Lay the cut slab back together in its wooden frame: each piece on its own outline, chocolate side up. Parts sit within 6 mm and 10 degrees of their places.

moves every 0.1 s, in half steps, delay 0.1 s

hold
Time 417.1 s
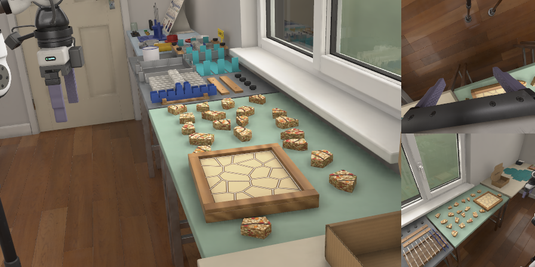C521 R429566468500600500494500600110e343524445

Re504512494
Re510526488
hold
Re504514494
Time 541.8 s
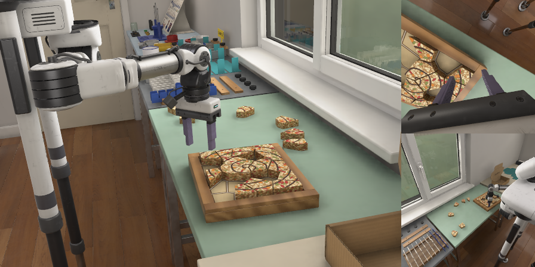C521 R490615531500600499420500560061e429551465

R489500632502508500500e631494546
R495500634502508500500e641492565
R487500634500506500500
R475500635502506500500
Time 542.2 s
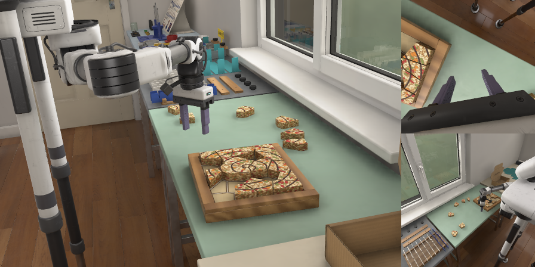C521 R487615560500600500423500564061e457549475

R462500631502506500500
R454500627502508500500e610490616
R458500627502508500500
R468500629502506500500
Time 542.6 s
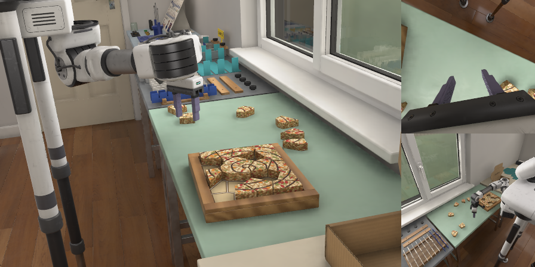C521 R480615588500600499426501568061e484547498

R474500631500506502500
R474500631500506502500e555498649
R472500631502506500500e537496647
R474500629502506500500e523502642
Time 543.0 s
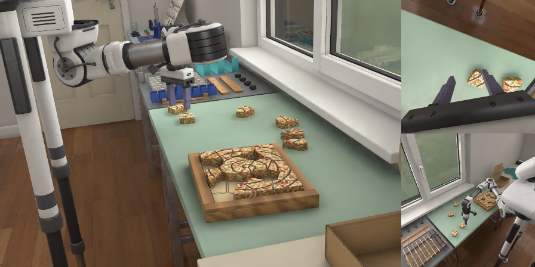C521 R473615620500600499430501571061e502547539

R476506618502506500500e510508630
R480516604502506500500e502514610
R486528582502504500500e498518584
R491532558
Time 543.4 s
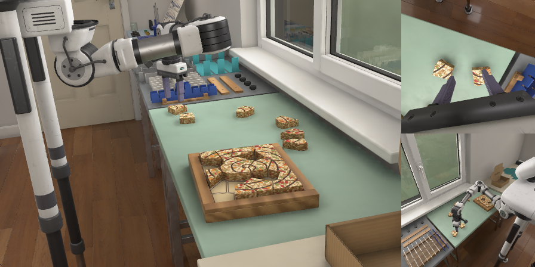C521 R468617642500600499433501574061e504548560

R497522530502502500500
hold
hold
hold
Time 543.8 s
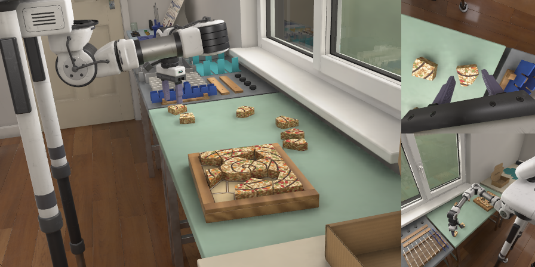C521 R467621650500600500434500575061e503551568

R500512500
R500524500498500498500
R502532500
R502534500500500500500
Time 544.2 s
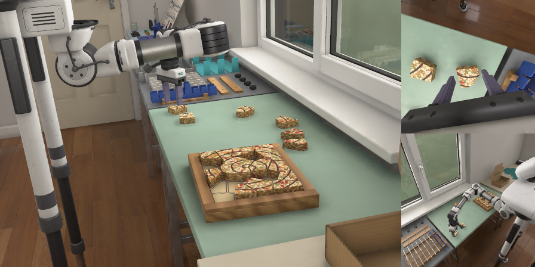C521 R467624650501600499434501575061e503552568

R500526500
R500516500500500500497
hold
R500502500
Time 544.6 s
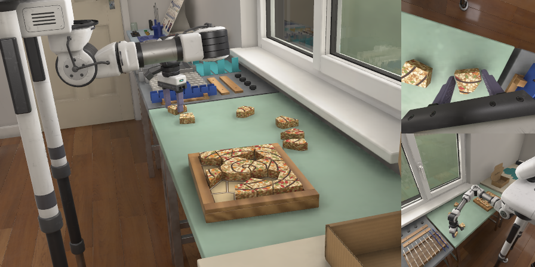C521 R467630650501600499434501575061e503556569

hold
R500500500500500500497
hold
R500500500500500500497
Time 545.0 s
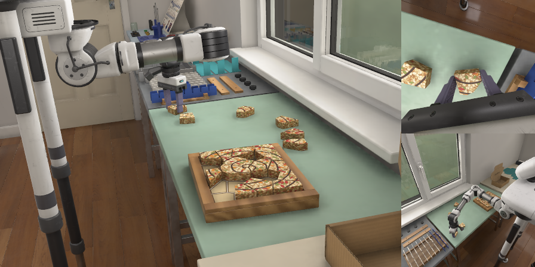C521 R467630650501600499434501575055e503556569

hold
R500500500500500500497
hold
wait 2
R500472500502500500500e500480494
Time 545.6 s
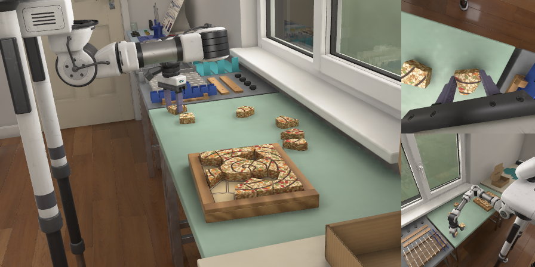C521 R467630650501600499434501575052e503556569

R500446496502502502497e500470488
R506434476500510500500e501466470
R515440450498520500500e501462448
R524458420498532500500e502468412
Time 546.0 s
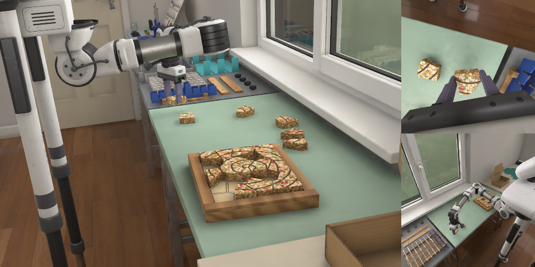C521 R468617644500600499440501580052e504548562

R530476397500542500500e498478386
R534490383500548500500e489486368
R536498377500552500500e477492360
R538500377498552500500e465492361
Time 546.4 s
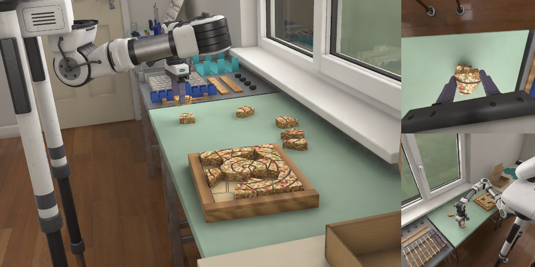C521 R474614623500600500467500594052e503545542

R538500377498552500500e451490361
R536502375498552500500e437492361
R536502375500552500500e423496367
R538500375500552500500e410496372
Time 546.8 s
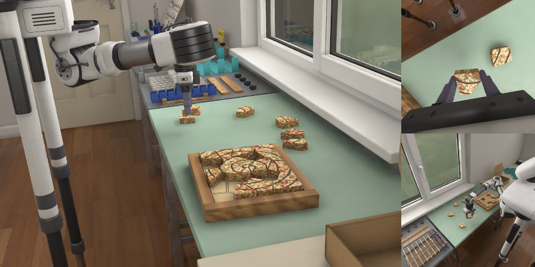C521 R483614593500600500511500599052e488544503

R538500375498552500500e402496386
R536500375498552500500e396498402
R536500375498552500500e392496414
R536500375500552500500e391498428
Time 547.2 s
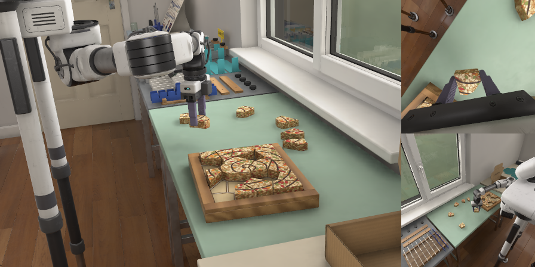C521 R490614569500600500544500590052e471543485

R536500375500552500500e393498440
R536500377498552500500e403502452
R536498377498552500500e413500466
R536498375500552500500e422496475
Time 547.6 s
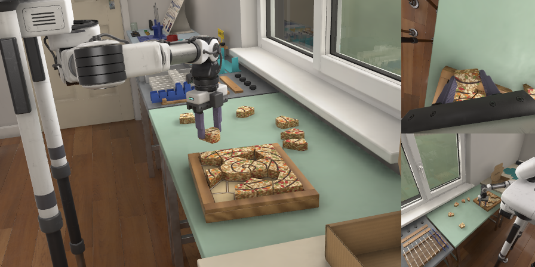C521 R499614539499600500579501561052e443544469

R538500375500552500500
R538500377498552500500
R536500379498550500500e460502491
R532500387500546500500e470498495
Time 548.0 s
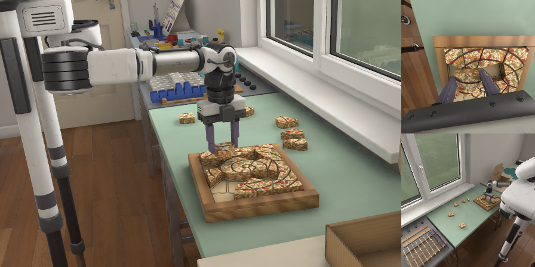C521 R506614515499600500595501531052e432544467

R528500399500542500500e480500496
R525506424498532498500e492506498
R517512446498522498500e496510498
R509508472500512500500e502504500
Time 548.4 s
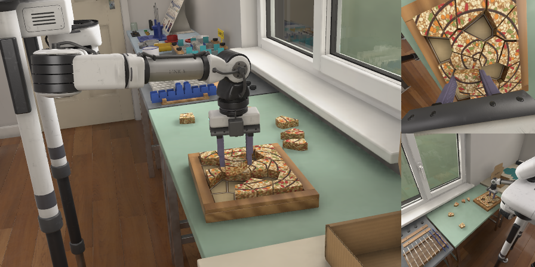C521 R512615495499600500600501503052e428545466

hold
hold
hold
R500500500
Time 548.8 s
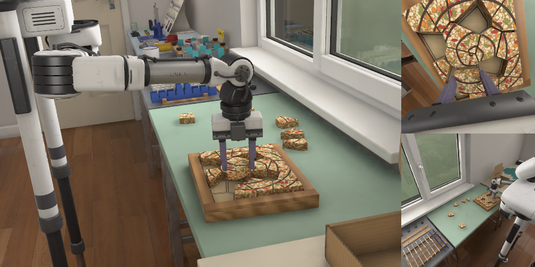C521 R513616493499600501600501500052e428545466

hold
R500502500
R498508500
R498516500
R500524500
R502528502
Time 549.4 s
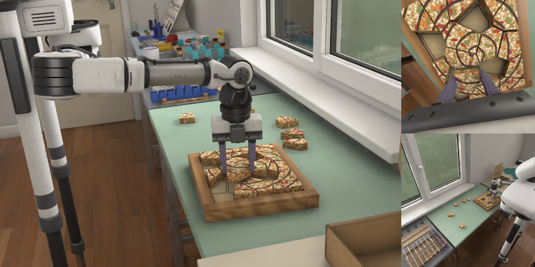C521 R512618493499600500600501500052e428547465

R500526500
R500518500
R500510500
R500506500500500500506
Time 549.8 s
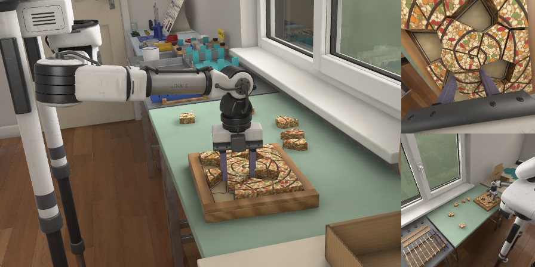C521 R513623493499600501600501500052e428550465

hold
hold
hold
hold
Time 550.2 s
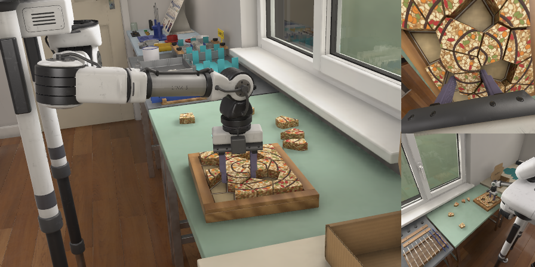C521 R513624493499600501600501500058e428550465

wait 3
R500478500
R502460504498498498500
R512462522500484498500e514476506
R527474543500466502497
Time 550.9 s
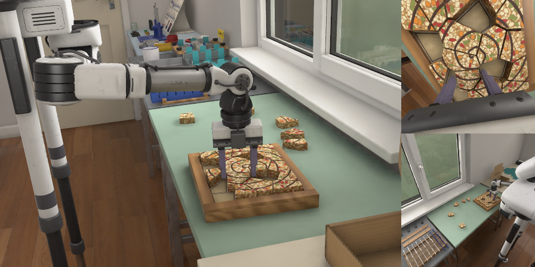C521 R513619493500600500600500500058e428548465

R545484569500446502500
R558490591500430500500
R564496603500418500500e599506532
R566500607500414500500e605506542
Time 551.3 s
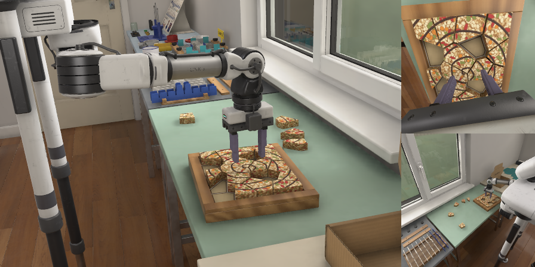C521 R523615510499600500589501545055e447547470

R568500609500414500500e603512548
R568500611500414498500e601514556
R568500611502414498500e597510564
R568500609502412500500e591512570
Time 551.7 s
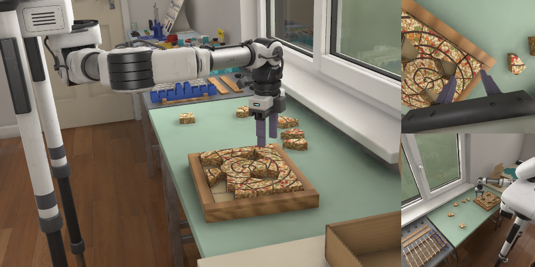C521 R536615531499600499550502586055e464549479

R568500609500412500500e588512578
R568500609500414498500e582512584
R562506601500420498500e572516585
R554516587502430498500e557516577
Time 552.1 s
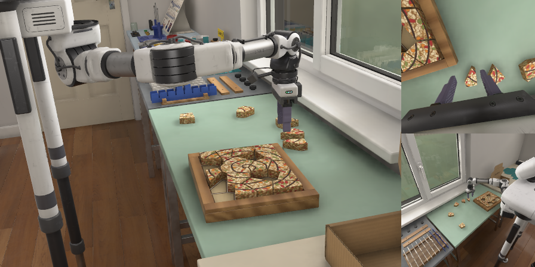C521 R553615558499600499479501598055e487552501

R543528567502446498500
R531532547500460498500
R516522524500478500500
hold
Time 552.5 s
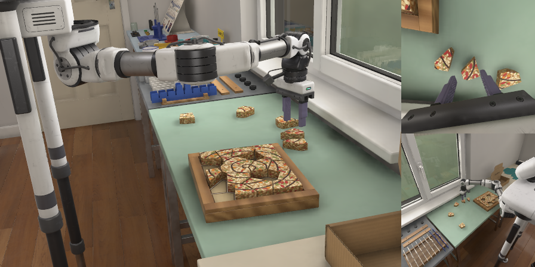C521 R561621571500600499444501583055e494556512

hold
R500498500
R500502500
R500510500500500498500
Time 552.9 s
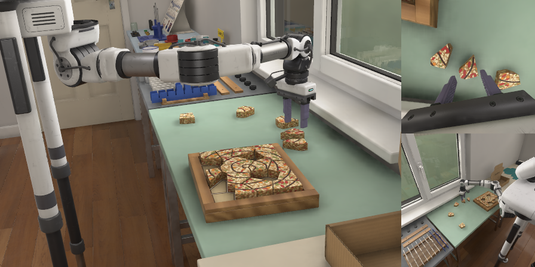C521 R562621572500600499444500583055e494556512

R500520500
R500526500
R500526500
R500520500
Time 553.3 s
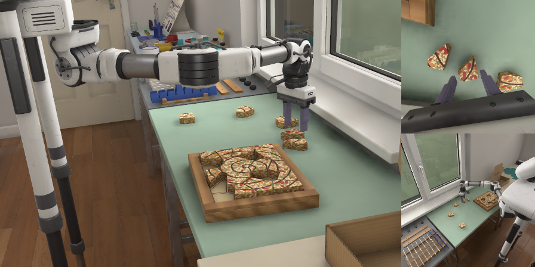C521 R562626572500600499444501583055e494559512

R500512500500502500497
hold
hold
R500500500500500500497
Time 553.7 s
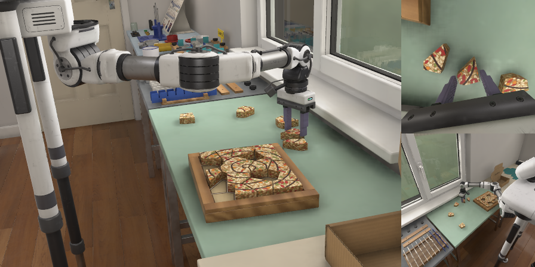C521 R562628572500600499444501583052e494560512

hold
R500500500500500500497
hold
R500500500500500500497
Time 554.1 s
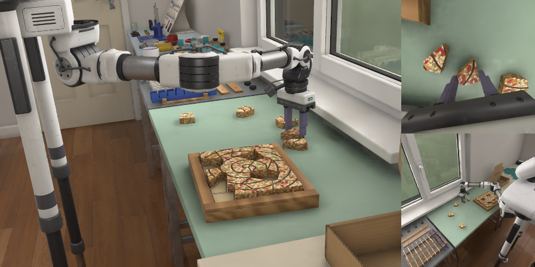C521 R562628572500600499444501583047e494560512

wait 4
R500474500
R498446498502500500497e496466494
R488434484
R475438466498502500500
